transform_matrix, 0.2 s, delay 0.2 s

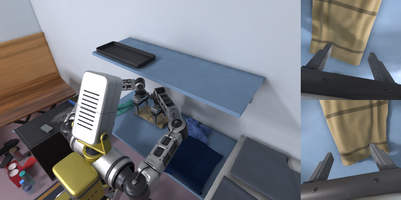R 510 31 46, 0 0 -100, 100 -1 0, 78. L 509 184 46, 0 0 -100, -100 0 0, 78. Base. Camera -152 -477 873, 59 51 -63, 64 -76 -3
right matrix: 0.010 1.000 -0.003 0.510 1.000 -0.010 -0.003 0.031 -0.003 -0.003 -1.000 0.046; gripper: 0.078
left matrix: -0.005 -1.000 -0.001 0.509 -1.000 0.005 0.002 0.184 -0.002 0.001 -1.000 0.046; gripper: 0.078
base: 0.000 0.000 0.000

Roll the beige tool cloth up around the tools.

right matrix: 0.009 1.000 -0.003 0.510 1.000 -0.009 -0.003 0.031 -0.003 -0.003 -1.000 0.041
left matrix: -0.005 -1.000 -0.001 0.509 -1.000 0.005 0.003 0.184 -0.003 0.001 -1.000 0.041
